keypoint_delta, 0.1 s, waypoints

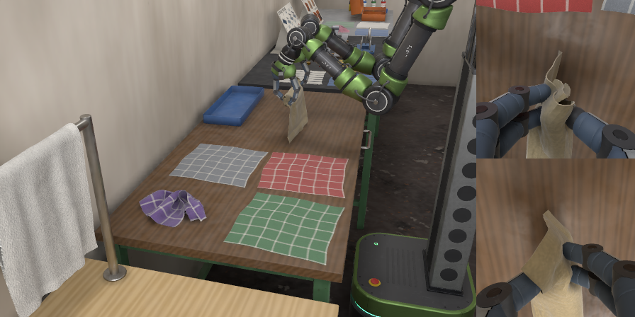R 230 575 1835, 13 99 -4, 95 -14 -29, 0, tips 0 -1 145, 12 13 147, -12 17 145. L 166 576 1624, 13 99 -5, -95 14 28, 0, tips 0 3 145, 12 -13 146, -12 -12 146. Base. Camera 1585, -1 45 89, 100 3 0

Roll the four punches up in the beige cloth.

R502500500498499501498500501t500529480i500473487m500483493 L502500500498500500498500500t500470479i500524488m500522489 B500500500
